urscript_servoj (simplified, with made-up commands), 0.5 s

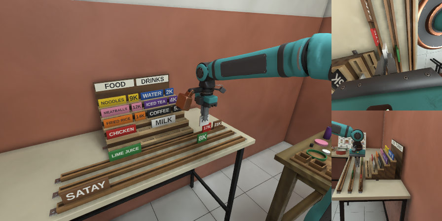R joints -18 -8 112 0 76 -89, 544 156 107, 0 0 -100, -96 -29 0, 7. Base. Camera -137 458 463, 91 -15 -40, -17 -99 -2
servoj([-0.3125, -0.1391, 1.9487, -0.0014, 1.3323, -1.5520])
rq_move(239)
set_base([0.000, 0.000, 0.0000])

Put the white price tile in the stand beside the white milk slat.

servoj([-0.3745, 0.0616, 1.7221, 0.0026, 1.3528, -1.4915])
rq_move(255)
